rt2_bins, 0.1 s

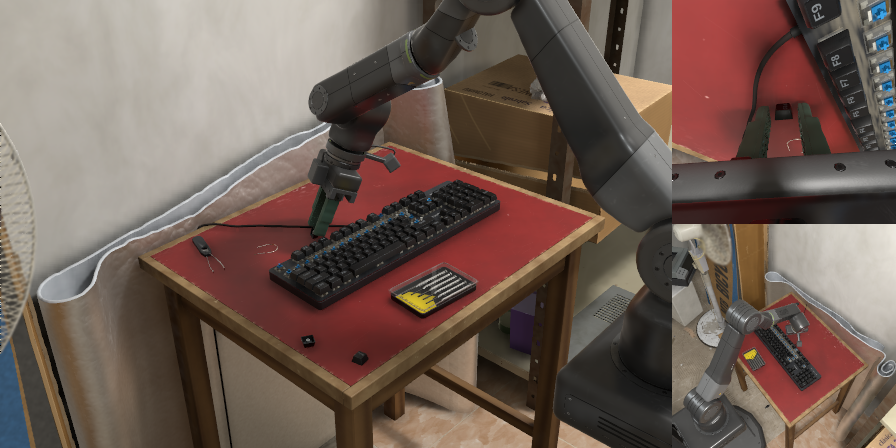R 659 105 23, 19 35 -92, -88 47 0, 27. Base. Camera -246 918 710, 63 -60 -49, -71 -71 -5

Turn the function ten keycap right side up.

0 128 127 127 137 123 127 193 128 128 128
